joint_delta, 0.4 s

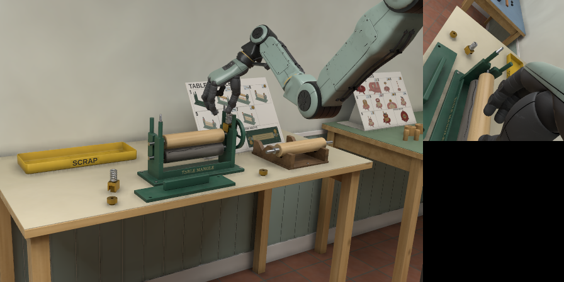R joints 58 38 82 36 -101 -71, 519 -475 229, 6 -16 -99, 92 39 0, 29, tips 19 32 149, 31 80 150, 8 80 150, -13 49 79. Torso joints 662. Base. Camera 363 1103 558, 11 -96 -27, -99 -13 5

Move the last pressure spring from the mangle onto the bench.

R553600320519513376501t500500500i500500500m500500500r500500501 B500500500
